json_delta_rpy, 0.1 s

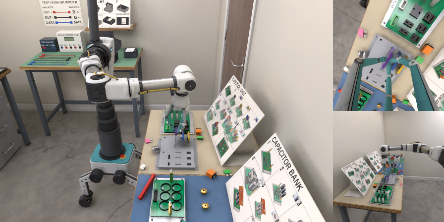R 515 -414 87, -9 0 -100, 99 6 -9, 4, tips 0 -12 199, 3 4 199, -6 4 198. Base. Camera 583 -1431 799, -10 86 -51, 99 11 -2

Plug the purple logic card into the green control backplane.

{"arm": {"position": {"x": 1.2, "y": 20.0, "z": 6.6}, "rotation": {"roll": 0.1, "pitch": -0.1, "yaw": -0.1}, "grip": 0.05}}
